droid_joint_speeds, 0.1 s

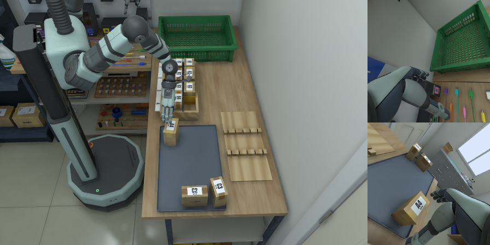R joints 134 12 20 113 64 -31 94, 395 -322 152, 1 1 -100, -45 -89 -1, 81, tips 13 -18 99, 18 97 100, 4 98 101, -10 98 98. L joints 161 -12 -49 133 -29 -2 1, 398 389 282, 1 0 -100, -88 -47 -1, 81, tips 13 10 103, 18 -89 104, 3 -89 105, -11 -90 102. Torso joints 743. Base. Camera 165 -1146 1098, 21 61 -77, 94 -33 0

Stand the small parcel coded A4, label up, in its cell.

[-0.15, 0.15, -0.18, -0.04, -0.09, 0.22, -0.04, 0.00, 0.000, 0.000, 0.000, 0.000, 0.000, 0.000, 0.000, 0.000, 0.000, 0.000, 0.000, 0.000, 0.00, 0.00, -0.01, 0.00, 0.00, 0.00, -0.01, 0.00, 0.000, 0.000, 0.000, 0.000, 0.000, 0.000, 0.000, 0.000, 0.000, 0.000, 0.000, 0.000, 0.000, 0.000, 0.000, 0.00]
